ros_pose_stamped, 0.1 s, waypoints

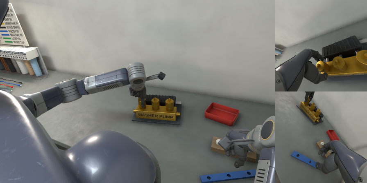R 448 -342 96, 0 0 -100, 84 54 0, 27, tips 15 25 124, 23 67 126, 6 68 126, -10 41 66, -21 39 59. L 596 89 99, 0 0 -100, -78 -62 0, 44, tips 16 -18 124, 25 -77 125, 6 -78 125, -10 -41 60, -22 -40 54. Base. Camera -1 -333 594, 69 51 -51, 54 -84 -11
right_pose: {position: {x: 0.4483, y: -0.3422, z: 0.0963}, orientation: {x: -0.478, y: -0.878, z: 0.001, w: 0.000}}
right_gripper: {position: 0.0273}
right_thumb: {thumb_x: 0.0153, thumb_y: 0.0254, thumb_z: 0.1239}
right_index: {index_x: 0.0233, index_y: 0.0673, index_z: 0.1255}
right_middle: {middle_x: 0.0059, middle_y: 0.0681, middle_z: 0.1256}
right_ring: {ring_x: -0.0096, ring_y: 0.0405, ring_z: 0.0657}
right_little: {little_x: -0.0207, little_y: 0.0390, little_z: 0.0594}
left_pose: {position: {x: 0.5963, y: 0.0889, z: 0.0993}, orientation: {x: -0.900, y: 0.435, z: 0.001, w: 0.000}}
left_gripper: {position: 0.0441}
left_thumb: {thumb_x: 0.0157, thumb_y: -0.0181, thumb_z: 0.1240}
left_index: {index_x: 0.0248, index_y: -0.0765, index_z: 0.1255}
left_middle: {middle_x: 0.0060, middle_y: -0.0779, middle_z: 0.1249}
left_ring: {ring_x: -0.0104, ring_y: -0.0412, ring_z: 0.0598}
left_little: {little_x: -0.0221, little_y: -0.0403, little_z: 0.0540}
base: {forward: 0.0000, left: 0.0000, turn_left: 0.000}

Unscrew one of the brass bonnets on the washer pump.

right_pose: {position: {x: 0.4484, y: -0.3423, z: 0.0959}, orientation: {x: -0.478, y: -0.878, z: 0.001, w: 0.000}}
right_gripper: {position: 0.0279}
right_thumb: {thumb_x: 0.0149, thumb_y: 0.0247, thumb_z: 0.1248}
right_index: {index_x: 0.0233, index_y: 0.0675, index_z: 0.1256}
right_middle: {middle_x: 0.0059, middle_y: 0.0683, middle_z: 0.1257}
right_ring: {ring_x: -0.0096, ring_y: 0.0405, ring_z: 0.0658}
right_little: {little_x: -0.0210, little_y: 0.0388, little_z: 0.0594}
left_pose: {position: {x: 0.5968, y: 0.0896, z: 0.0997}, orientation: {x: -0.735, y: 0.678, z: 0.001, w: -0.002}}
left_gripper: {position: 0.0437}
left_thumb: {thumb_x: 0.0162, thumb_y: -0.0184, thumb_z: 0.1240}
left_index: {index_x: 0.0243, index_y: -0.0756, index_z: 0.1255}
left_middle: {middle_x: 0.0060, middle_y: -0.0768, middle_z: 0.1253}
left_ring: {ring_x: -0.0094, ring_y: -0.0391, ring_z: 0.0644}
left_little: {little_x: -0.0211, little_y: -0.0396, little_z: 0.0580}
base: {forward: 0.0000, left: 0.0002, turn_left: 0.000}
